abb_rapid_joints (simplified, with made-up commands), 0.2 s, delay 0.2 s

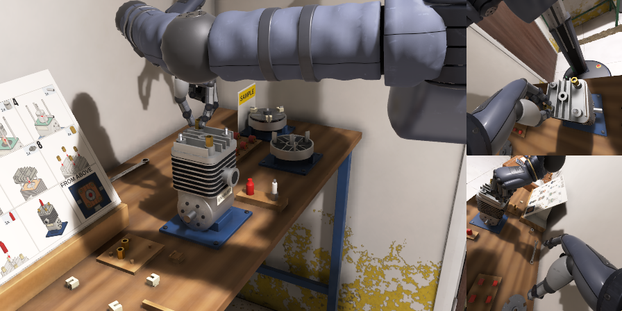R joints 107 57 -112 75 130 -61 -54, 601 -327 1092, 0 0 -100, 48 88 0, 96, tips 15 -12 123, 24 104 125, 7 106 125, -10 40 66, -21 39 59. L joints 84 -2 -88 52 119 -98 -104, 494 -65 1016, 0 0 -100, 94 34 0, 3, tips 16 -37 124, 24 -56 126, 5 -54 125, -10 -42 56, -22 -41 51. Torso joints 753. Base. Camera 175 841 1380, 24 -88 -42, -97 -25 -1
T_ROB_R: MoveAbsJ [107.0,56.7,-111.8,74.9,129.9,-60.9,-54.1], v10, fine, tool0;
T_ROB_R: g_MoveTo 96.0;
T_ROB_R: Set_thumb [15.3,-12.2,122.7];
T_ROB_R: Set_index [23.6,103.6,125.1];
T_ROB_R: Set_middle [6.5,105.8,125.3];
T_ROB_R: Set_ring [-9.8,40.4,65.9];
T_ROB_R: Set_little [-21.0,39.3,59.4];
T_ROB_L: MoveAbsJ [83.7,-1.5,-87.8,52.2,119.5,-97.9,-104.3], v10, fine, tool0;
T_ROB_L: g_MoveTo 2.7;
T_ROB_L: Set_thumb [15.9,-37.3,124.1];
T_ROB_L: Set_index [24.3,-56.2,125.9];
T_ROB_L: Set_middle [5.2,-54.0,124.9];
T_ROB_L: Set_ring [-9.8,-42.1,56.2];
T_ROB_L: Set_little [-22.0,-41.4,51.1];
Set_torso [753.5];
Set_base [0.0,0.0,0.0];

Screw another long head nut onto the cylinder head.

T_ROB_R: MoveAbsJ [106.9,56.6,-111.8,74.9,129.9,-60.7,-54.0], v10, fine, tool0;
T_ROB_R: Set_thumb [15.2,-12.2,122.7];
T_ROB_R: Set_index [23.7,105.3,124.4];
T_ROB_R: Set_middle [6.6,106.0,125.3];
T_ROB_R: Set_ring [-9.8,40.5,66.0];
T_ROB_R: Set_little [-20.6,39.3,59.3];
T_ROB_L: MoveAbsJ [86.4,-14.8,-94.9,37.4,113.2,-115.0,-141.5], v300, fine, tool0;
T_ROB_L: g_MoveTo 0.0;
T_ROB_L: Set_thumb [13.9,-49.3,120.1];
T_ROB_L: Set_index [22.3,-46.2,122.9];
T_ROB_L: Set_middle [5.8,-50.3,123.1];
T_ROB_L: Set_ring [-10.8,-43.1,55.2];
T_ROB_L: Set_little [-21.6,-41.3,51.3];
Set_torso [755.1];
Set_base [0.1,0.0,0.0];
